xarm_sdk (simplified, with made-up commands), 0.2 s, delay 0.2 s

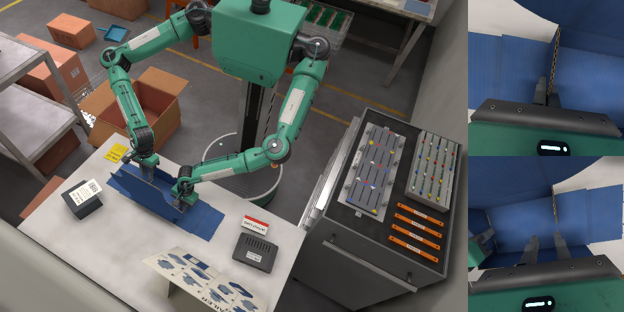R 628 -235 112, 27 6 -96, -7 -99 -8, 30. L 666 -44 17, 27 -2 -96, -9 -100 0, 3. Base. Camera 1104 327 1249, -53 -19 -82, -41 91 5
right.set_servo_cartesian([627.7, -235.4, 111.5, -175.3, -15.2, -5.0])
right.set_gripper_position(236)
left.set_servo_cartesian([665.8, -44.4, 17.1, -179.9, -15.5, -5.1])
left.set_gripper_position(21)
base.move(0.0, 0.0, 0.0)

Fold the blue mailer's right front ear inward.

right.set_servo_cartesian([555.3, -288.1, 108.0, -173.6, -10.0, -4.9])
right.set_gripper_position(4)
left.set_servo_cartesian([665.3, -43.3, 6.2, -179.4, -16.1, -5.2])
left.set_gripper_position(0)
base.move(0.1, 0.0, 0.0)
